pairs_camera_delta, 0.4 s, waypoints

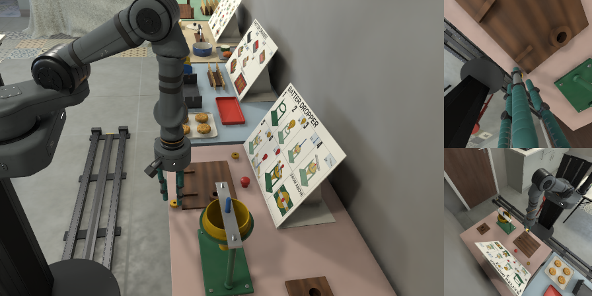R -145 145 1033, -6 80 60, 99 -5 16, 38. Base. Camera 1541, 5 -80 -60

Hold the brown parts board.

position x=-2 y=+24 z=+17 rotation rx=+0.0 ry=+0.0 rz=+0.0 grip=-3 | base forward=+0 left=+0 turn_left=+0.0
